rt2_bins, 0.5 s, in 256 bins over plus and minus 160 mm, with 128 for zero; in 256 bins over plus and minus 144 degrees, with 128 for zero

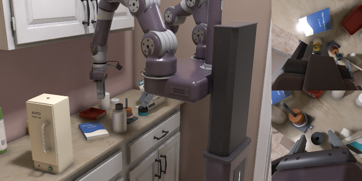R 396 -156 71, 40 41 -82, 72 -70 0, 75. L 418 132 179, -1 0 -100, 54 -84 -1, 27. Base. Camera -566 1116 614, 60 -75 -29, -79 -62 -1

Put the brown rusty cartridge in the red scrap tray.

0 135 165 196 127 129 132 51 128 128 128 128 128 128 196 128 128 128
